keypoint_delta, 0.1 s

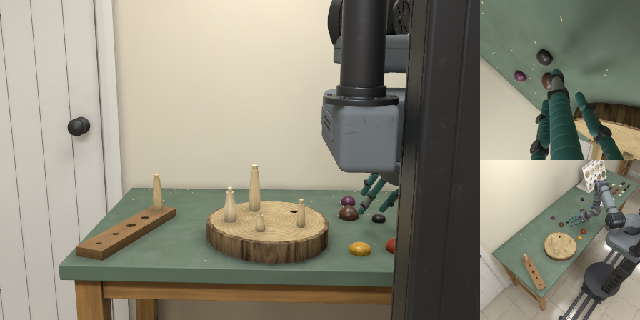R 320 385 1231, -21 76 62, 23 65 -72, 54. Base. Camera 1274, 0 22 98, 100 0 0

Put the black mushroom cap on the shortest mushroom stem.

R508509530522503503513501499 B500500500
